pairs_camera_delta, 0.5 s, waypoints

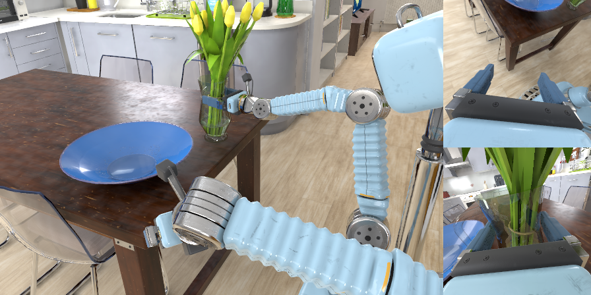R -22 -187 1326, -75 -28 60, 66 -38 65, 94. L -79 149 668, -28 30 91, 91 -23 35, 94. Camera 625, -5 -88 -47

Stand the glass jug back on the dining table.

R: position x=+6 y=+3 z=-4 rotation rx=-0.2 ry=+0.1 rz=-0.1 | L: position x=+0 y=+0 z=+0 rotation rx=+0.0 ry=+0.0 rz=+0.1
